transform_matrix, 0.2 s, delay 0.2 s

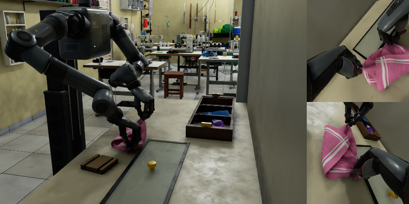R 404 -368 31, 0 1 -100, 75 66 1, 0, tips 16 42 124, 24 56 124, 6 54 125, -13 49 121. L 410 -196 93, 0 1 -100, -95 32 0, 0, tips 16 -39 123, 24 -52 125, 6 -50 124, -13 -48 120. Base. Camera 792 -1398 501, -26 93 -26, 96 26 -1
right matrix: -0.665 0.747 0.001 0.404 0.747 0.665 0.014 -0.368 0.010 0.011 -1.000 0.031; gripper: 0.000; thumb: 0.016 0.042 0.124; index: 0.024 0.056 0.124; middle: 0.006 0.054 0.125; ring: -0.013 0.049 0.121
left matrix: -0.324 -0.946 -0.001 0.410 -0.946 0.324 0.011 -0.196 -0.009 0.005 -1.000 0.093; gripper: 0.000; thumb: 0.016 -0.039 0.123; index: 0.024 -0.052 0.125; middle: 0.006 -0.050 0.124; ring: -0.013 -0.048 0.120
base: 0.000 0.000 0.000

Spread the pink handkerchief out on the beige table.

right matrix: -0.656 0.755 -0.004 0.417 0.755 0.656 0.013 -0.369 0.012 0.006 -1.000 0.039; thumb: 0.019 0.062 0.115; index: 0.024 0.047 0.121; middle: 0.006 0.046 0.121; ring: -0.013 0.049 0.120
left matrix: -0.351 -0.936 -0.002 0.435 -0.936 0.351 0.019 -0.177 -0.017 0.009 -1.000 0.139; thumb: 0.019 -0.057 0.116; index: 0.023 -0.042 0.120; middle: 0.006 -0.045 0.121; ring: -0.012 -0.049 0.120
